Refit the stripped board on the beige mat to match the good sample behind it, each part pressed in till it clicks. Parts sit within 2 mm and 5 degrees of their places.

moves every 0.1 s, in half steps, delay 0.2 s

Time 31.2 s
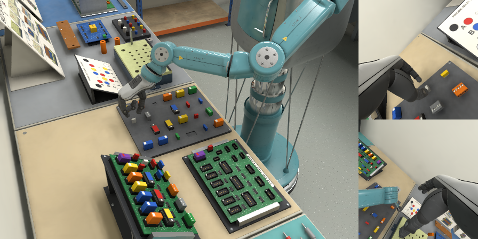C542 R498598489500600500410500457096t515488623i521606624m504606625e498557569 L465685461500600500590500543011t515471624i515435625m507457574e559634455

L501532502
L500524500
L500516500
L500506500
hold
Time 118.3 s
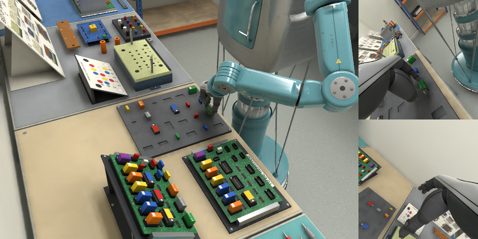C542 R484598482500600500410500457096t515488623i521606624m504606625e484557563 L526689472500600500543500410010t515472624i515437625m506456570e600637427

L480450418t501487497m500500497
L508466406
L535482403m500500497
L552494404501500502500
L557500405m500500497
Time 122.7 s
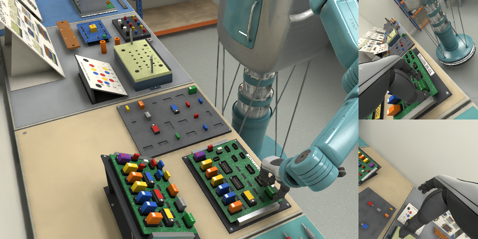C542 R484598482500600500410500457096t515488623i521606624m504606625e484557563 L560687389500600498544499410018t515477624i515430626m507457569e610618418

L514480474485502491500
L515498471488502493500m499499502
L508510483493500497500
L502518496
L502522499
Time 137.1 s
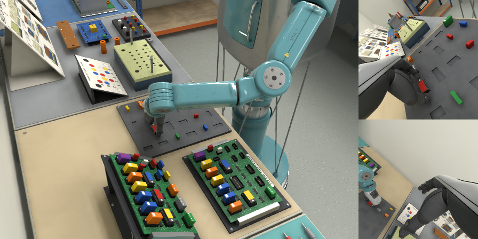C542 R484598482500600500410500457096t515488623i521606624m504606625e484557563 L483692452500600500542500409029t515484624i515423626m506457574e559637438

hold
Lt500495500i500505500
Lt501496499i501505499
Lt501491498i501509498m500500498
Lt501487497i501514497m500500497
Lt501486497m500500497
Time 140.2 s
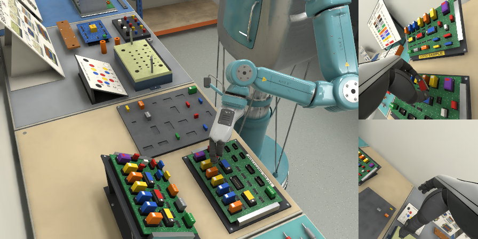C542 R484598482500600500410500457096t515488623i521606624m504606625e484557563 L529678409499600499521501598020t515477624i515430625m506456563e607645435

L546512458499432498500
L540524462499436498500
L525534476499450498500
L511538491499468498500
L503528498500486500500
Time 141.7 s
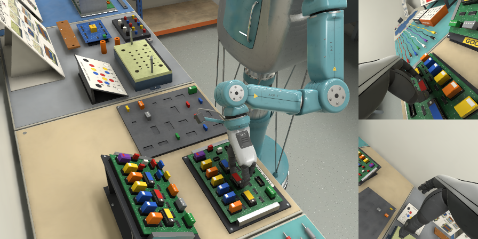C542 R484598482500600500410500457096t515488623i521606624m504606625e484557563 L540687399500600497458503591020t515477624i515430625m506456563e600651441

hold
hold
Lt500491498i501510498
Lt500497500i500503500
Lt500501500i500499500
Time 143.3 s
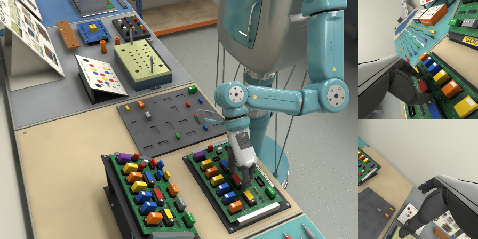C542 R484598482500600500410500457096t515488623i521606624m504606625e484557563 L541687399500600497458503591027t515482624i515424625m506457570e600651441

L478490536523498509500m500500502e495482477
L483506528m500500503e502478475
L498514511506500501500
L505520504
L507522503
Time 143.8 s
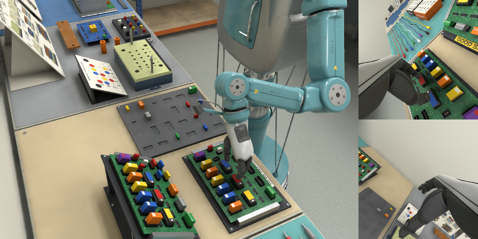C542 R483598482500600500410500457096t515488623i521606624m504606625e484557563 L537683405494599512458487590028t515483624i515424625m506456573e599648437

L507532507i500498500
L508540509
L507540510i499496501
Li499495502
L505536511i498494502
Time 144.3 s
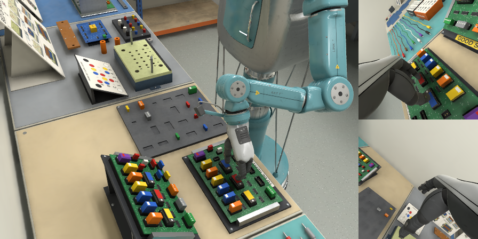C542 R484598483500600500410500457096t515488623i521606624m504606625e484557563 L538685404493599509458489590026t515483624i516427624m506456574e601648438

Li498493502
L505530511511502498500t500497500i498497502
L502502518509514496500t501491500i499504502
L499474527508530497500t501498500i499501501
L485468550503546498500t501488498i501513498m500500499
L471474576499556498500t503472491i504528490m500500497e513488491
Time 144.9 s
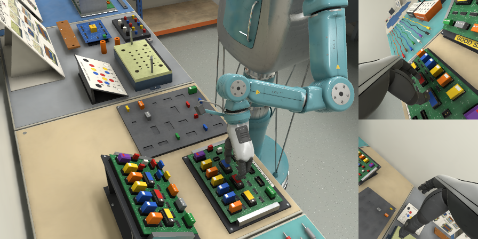C542 R483598483500600500410500457096t515488623i521606624m504606625e484557563 L538684405495599509461489592025t515480624i516425625m506456574e602648437

L463490593497562499500t504457482i506540481
L463496593496564501500t499505502i498495502m500500501
L463500593496564501500t498513505i497486506
L461500595496562501500t499511504i498489505m500500499
L461500595497562502500t500507502i499494502m500500501
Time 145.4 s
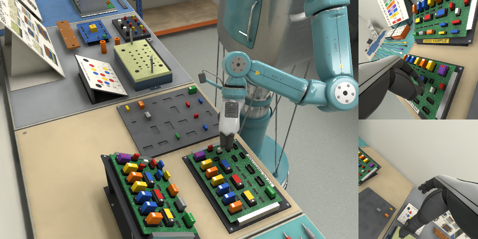C542 R484598482500600500410500457096t515488623i521606624m504606625e484557563 L531679427501600508516492598000t516461621i517445622m506456572e604646436

L464500595498562504500t500503501
L464500595498562504500e484504501
L463500593496562505500e478504500
L465506592498562504500
L469512585498558504500t500499500
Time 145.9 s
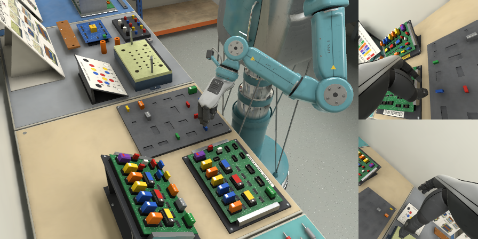C542 R484598482500600500410500457096t515488623i521606624m504606625e484557563 L521679452502600502567497574011t515472625i516435625m506456574e600648437

L478526558499544503500
L488538529499526503500
L497530509501512502500
hold
hold
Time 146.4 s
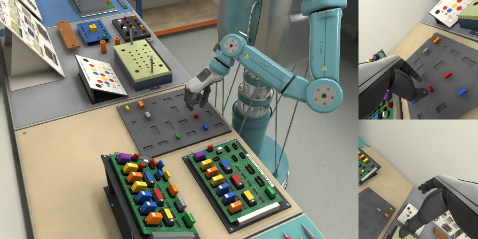C542 R484598482500600500410500457096t515488623i521606624m504606625e484557563 L515685468500600500590500543011t515471625i515435626m506456574e599650439

hold
L500514500
L501526502
L501530502
L500524500
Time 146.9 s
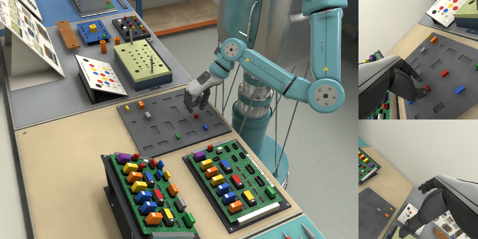C542 R484598482500600500410500457096t515488623i521606624m504606625e484557563 L515688468500600500590500543011t515471625i515435626m506456574e600650439

L500514500
hold
L500502500
hold
Lt500496500i500502500
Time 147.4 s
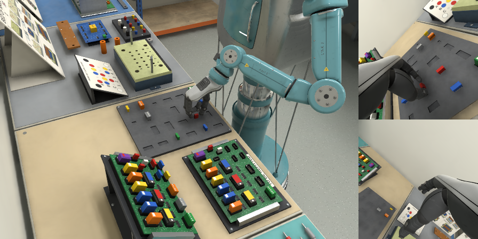C542 R484598482500600500410500457096t515488623i521606624m504606625e484557563 L515692468500600500590500543011t515471625i515435626m506456574e600650440

Lt500494500i500504500
Li500504500
Lt500496500i500505500
Lt500497499i500503499
Lt500492498i501507498m500500498
Lt501487496i502511496m500500497
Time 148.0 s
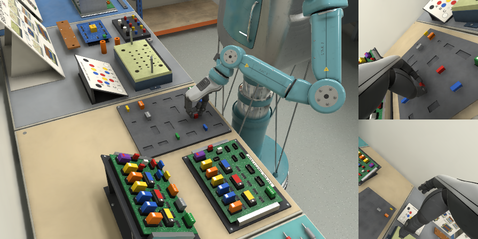C542 R484598482500600500410500457096t515488623i521606624m504606625e484557563 L515692468500600500590500543003t515466625i516439626m506456574e601650440

Lt501487496i502512496m500500497
L500496500i502513496m500500497
L500480500m500500497
L502460496i502512496m500500497
L505438482498498501500m500500497
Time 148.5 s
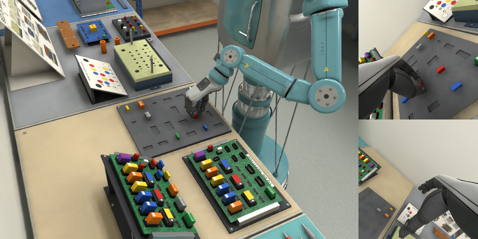C542 R484598482500600500410500457096t515488623i521606624m504606625e484557563 L515691468500600500590500543000t515464624i516441625m506456570e600650440

L511428462e503464460
L518448433499498503500m500500497
L525476407
L529494395499498503500
L531500394m500500497
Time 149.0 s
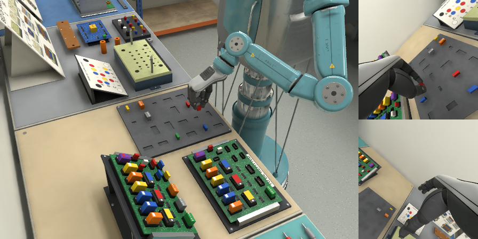C542 R483598482500600500410500457096t515488623i521606624m504606625e484557563 L518677457498600499590502544000t515464624i516441625m507456566e606639430

L531502394499498503500
L529502395498498504500
L528510400
L524520413
L514534445499500503500
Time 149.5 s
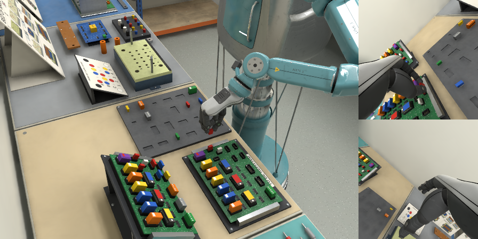C542 R484598482500600500410500457096t515488623i521606624m504606625e484557563 L526677429496600498589505545000t515464624i516441625m507456563e620615420

L506542477
L502530496
hold
Lt502487496m500499500
hold
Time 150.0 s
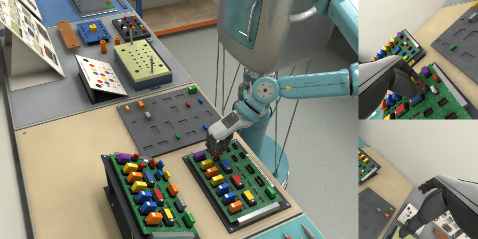C542 R484598482500600500410500457096t515488623i521606624m504606625e484557563 L528685419494600498589506545000t515464624i516441625m507456563e621614420

L500500500
L500502500499500498500
hold
L497504499
L499508498t502488496i501511496
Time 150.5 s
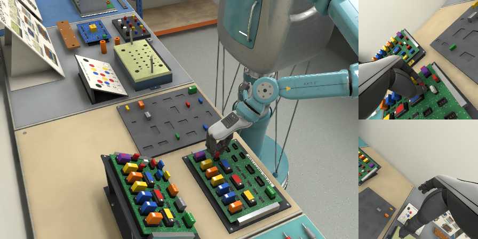C542 R484598482500600500410500457096t515488623i521606624m504606625e484557563 L528685420495600498589505545001t515464624i516441625m507455563e621615420

L500508500e497502499
L501508502e496498498
Le497502499
L499502498
hold
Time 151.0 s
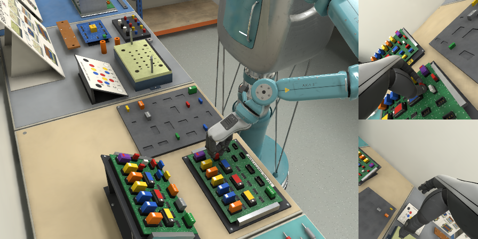C542 R484598482500600500410500457096t515488623i521606624m504606625e484557563 L528687420495600498589505545001t516464624i516441625m507455563e621615420

hold
Lt501494498i501506498
Lt499500500i500501500
Lt500501500i500499500
Lt500501500i500498500
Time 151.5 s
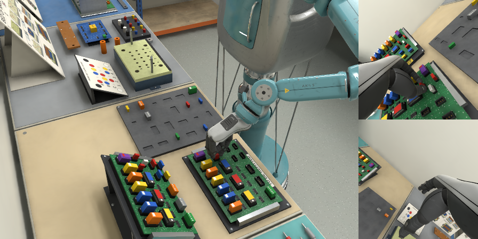C542 R484598482500600500410500457096t515488623i521606624m504606625e484557563 L528687419495600498589505545001t516464624i516441625m507455563e621616420

Lt501502500i500498500
Lt501502500i500497500
Lt500503500i499497500
Lt500504500i500498500m500501503
hold
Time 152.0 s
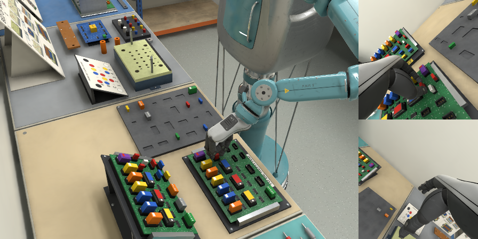C542 R484598482500600500410500457096t515488623i521606624m504606625e484557563 L528687419495600498589505545006t516467625i516438625m507455563e621616420

Lm500501507
L500490500502500496500t500501500m500500505
L500472500505502492500
L507468503507504488500m500500502
L520482508507504486500i499500500m500500502
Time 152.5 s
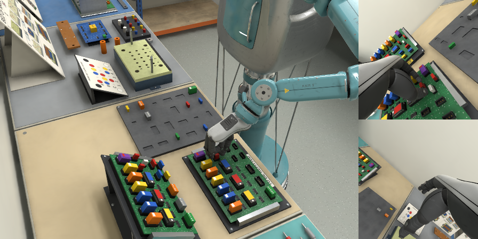C542 R484598482500600500410500457096t515488623i521606624m504606625e484557563 L528685419497600499589503545010t516471625i516436625m507456569e620614420

L523498509504502488500
L513510506m499500502
L506518501m499500502
L502522496502500499500
L506528494i500499500m500500502
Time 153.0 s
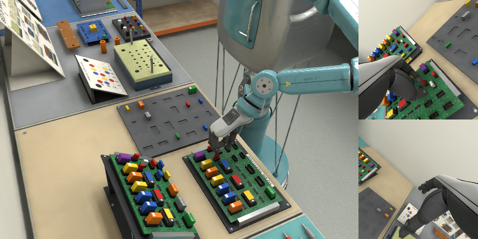C542 R484598482500600500410500457096t515488623i521606624m504606625e484557563 L532683421505600502590494543010t516471625i515436625m506456572e620610418

L508536495
L512540497498500501500i499495502
L515540497497500507500i499492503
L516538499496498505500i498490504
L516538499499498498500i498487504
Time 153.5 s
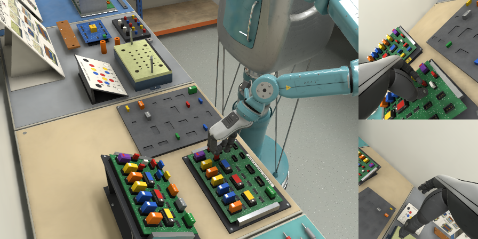C542 R484598483500600500410500457096t515488623i521606624m504606625e484557563 L531684420500600500591500542006t516471625i517443623m506456574e621610419

Li497486504
Li497484505
Li497483505
L514520503502506492500t500504500i497477504
L513488508502520492500i497475503
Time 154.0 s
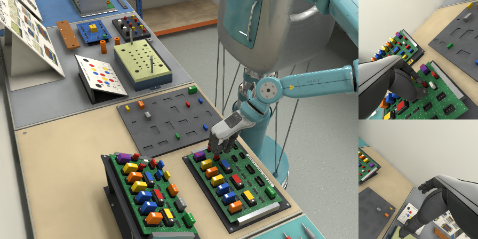C542 R484598483500600500410500457096t515488623i521606624m504606625e484557563 L531684420495600499591505542006t516471625i516443623m506456574e622610419

L503472529501538494500i498476502
L485470565501552497500i499491500
L480482594500560500500i501508499
L481494603500564500500i501513499
L480500601500564500500i501511499
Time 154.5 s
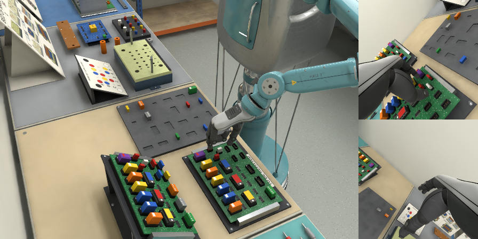C542 R483598482500600500410500457096t515488623i521606624m504606625e484557563 L531680430499600500599501514022t515475625i514419627m506456574e620605417

L478500601502564499500
L479500602499564498500
L480500601499564498500
L480500601500562500500
L479500600500562500500
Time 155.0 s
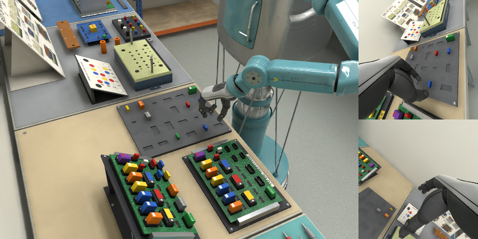C542 R484598482500600500410500457096t515488623i521606624m504606625e484557563 L525679457499600500590500457016t515475625i515431626m506456574e611622420

L479504600500562500500
L480508597500562500500
L484518578500552500500
L490534547500534500500
L497534521502518499500
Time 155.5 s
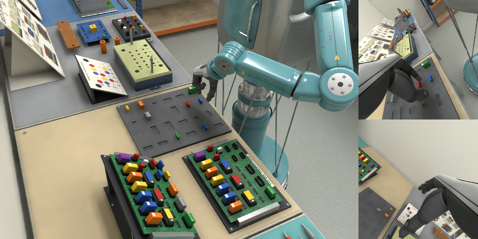C542 R484598482500600500410500457096t515488623i521606624m504606625e484557563 L520680483499600500553500415016t515475625i515431626m506456574e591637427

L499518506
hold
hold
hold
L499514498
L499528498
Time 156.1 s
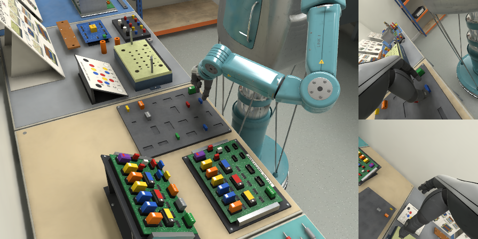C542 R484598482500600500410500457096t515488623i521606624m504606625e484557563 L519686487500600501543501410016t515475625i515431626m506456574e589639429

L500532500
L500526500
L502514499497500499500
hold
L500500500
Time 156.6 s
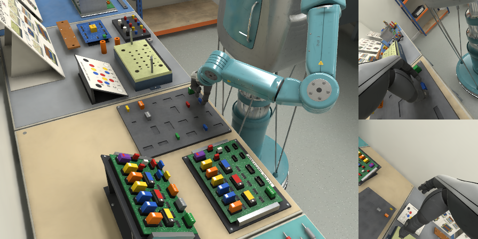C542 R484598482500600500410500457096t515488623i521606624m504606625e484557563 L519692487500600500543500410016t515475625i515431626m506456574e590641430

hold
Lt500497500i500505500
Lt499495500i500507500
Lt499495500
Li500503499
L500498500t501495498i501506498m500500499
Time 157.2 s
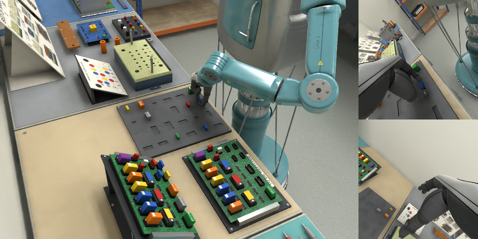C542 R484598482500600500410500457096t515488623i521606624m504606625e484557563 L519692487500600499543499410011t515472625i515436626m506456574e589641430

L500490500t501490497i502511497m500500497
L496480498t501486496i502514496
L481464479m500500497
L469452456m500500497
L468446430503500501500m500500497
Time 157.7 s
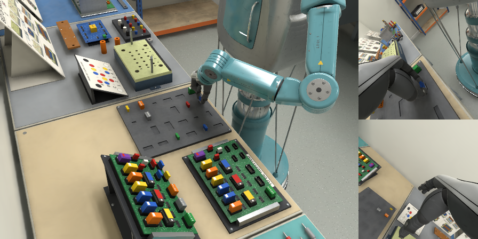C542 R484598482500600500410500457096t515488623i521606624m504606625e484557563 L519689486500600500543500410006t515469624i516440625m506456572e588640429

L480450415503498501500t502489497m500500497
L509466404t502490497i502510497m500500497
L537484399t501491497i501509497m500500497
L551496399t501492498i501508498m500500497
L557500401500498500500m500500497
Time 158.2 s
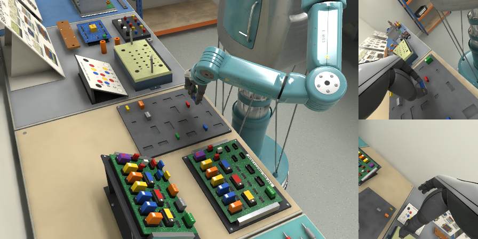C542 R483598482500600500410500457096t515488623i521606624m504606625e484557563 L515677466500600501544501410006t515469624i516440625m506456567e593629421

L557502401t501490497i502510497m500500497
L557500401503498501500t501491498m500499498
L557500401t500492498i501508497
L555502402t501493499i501507498
L552512408t501494498i501506498
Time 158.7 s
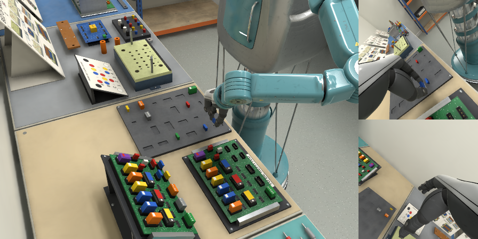C542 R484598482500600500410500457096t515488623i521606624m504606625e484557563 L530677439499600502545503411006t515469624i516440625m506455563e609616417

L547522419500498500500t501491498i501507498
L530534447t501493498
L514540477t501492498
L504530495t501491498i501508498
L500512500
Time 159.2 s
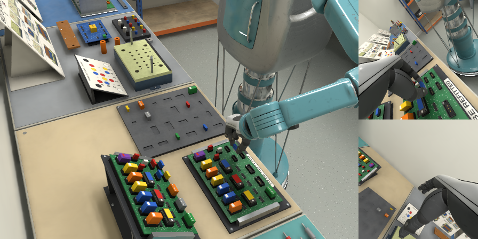C542 R484598482500600500410500457096t515488623i521606624m504606625e484557563 L541682420498600503546504411007t515469624i516440625m506455563e613614417

hold
Lt500494499i501507498
Lt500496499i500505498m500500501
L498502501499500498500t500497500i500504499m500501502
L497504502496500498500t500498499i500503499m500501504
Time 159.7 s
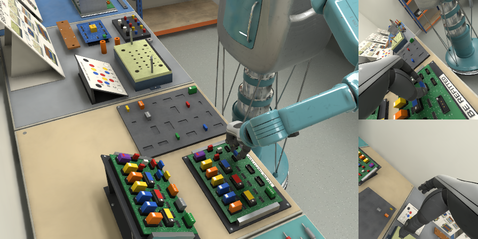C542 R484598482500600500410500457096t515488623i521606624m504606625e484557563 L541685420499600503546503411007t515469624i516439626m506455563e612615417

L497506502i500502499m500501504
L498506501t500498499m500500504
L501508502t500496499i500504499m500500503
L501508502t501493498i501508498
L500506500t501488497i502512497m500500499
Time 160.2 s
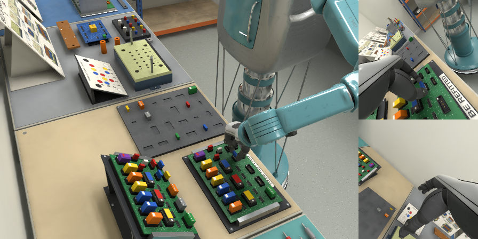C542 R484598482500600500410500457096t515488623i521606624m504606625e484557563 L541686420500600501546501411007t515470624i515439625m507456568e612616418

Lt501487497i502513496m500500497
hold
Lt501489497m500500497
Lt501493498i502508497
Lt500498499i500503499m500500501
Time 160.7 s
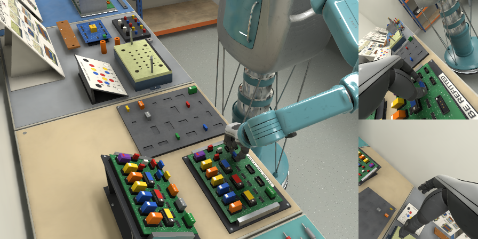C542 R484598482500600500410500457096t515488623i521606624m504606625e484557563 L541687420500600501546501411005t515468624i515440625m507456566e612616418

Lt500501500i500499500
Lt500501500i499499500
Lt500502500i500498500
Lt500502500i500498500
Lt500505500i500494500m500500501
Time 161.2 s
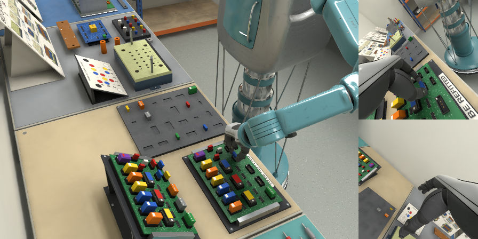C542 R484598482500600500410500457096t515488623i521606624m504606625e484557563 L541687420500600501546501411008t515470624i515438626m507456567e612616418

Lt500503500m500501503
Lm500502504
Li500499500m500501504
L500496500499500498500
L500478500493502497500m500500502
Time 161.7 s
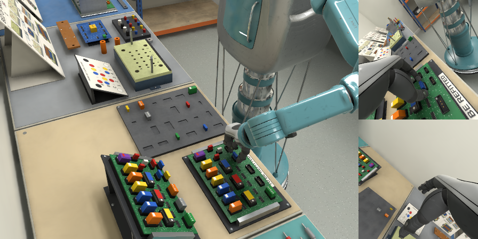C542 R484598482500600500410500457096t515488623i521606624m504606625e484557563 L541687420500600501546501411014t515474624i515432626m507458570e612616418

L502464496487504494500m499499502
L509472485482504490500
L514490474482504490500
L510504479488504493500m500499501
L505512492496502498500
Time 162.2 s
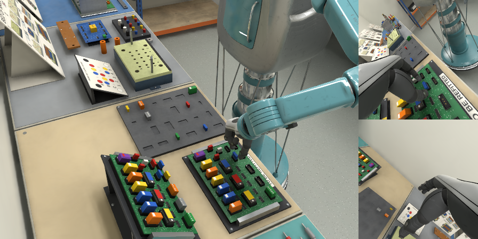C542 R484598482500600500410500457096t515488623i521606624m504606625e484557563 L542682417505599491544490411015t515474624i515432626m506457573e612612417

L501520497
L501526497
L501534494
L503542493500500500500e492512503
L504542488510500505500i498495502
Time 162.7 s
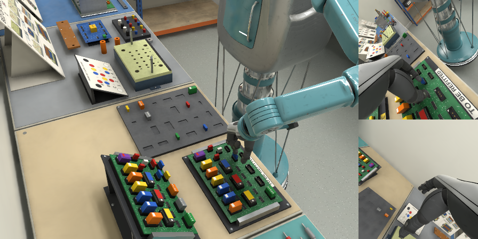C542 R484598483500600500410500457096t515488623i521606624m504606625e484557563 L543683416505599488542487410013t515474624i516435624m506456574e612613417

L507542486521500510500
L499504496499500498500t500502500i497489503
L496502498i497488503
Li497489502
Li498491502
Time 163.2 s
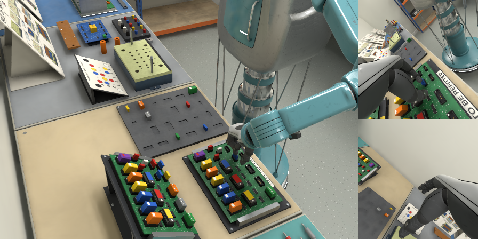C542 R484598482500600500410500457096t515488623i521606624m504606625e484557563 L542683416503600494542494409015t515475624i515434625m506456574e611613417

Li498490502
hold
L500508500i498490501
L500506500i498490501
L500504500
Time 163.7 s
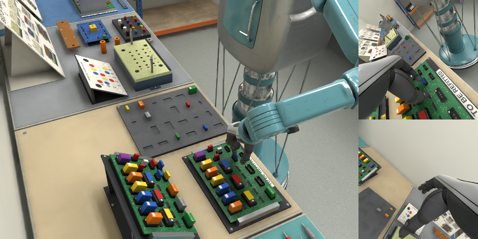C542 R484598482500600500410500457096t515488623i521606624m504606625e484557563 L542683416503600493542492410017t514476624i515432626m506456574e611613417

Li498490500
L499502503t501499500i499493500
L492494517i499495500
L481480541i500499500
L468476564501500502500i501506499
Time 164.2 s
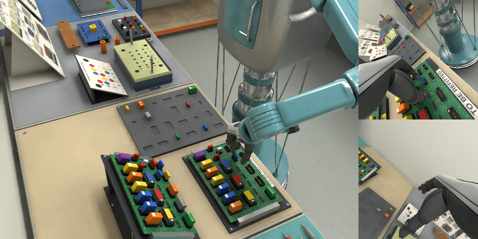C542 R484598482500600500410500457096t515488623i521606624m504606625e484557563 L542683416503600493542492410020t515476624i514424626m506456574e611612417

L458488582i501508499
L452498591504500502500
L450500592504500502500
L450500592504500502500
L450500592504500502500
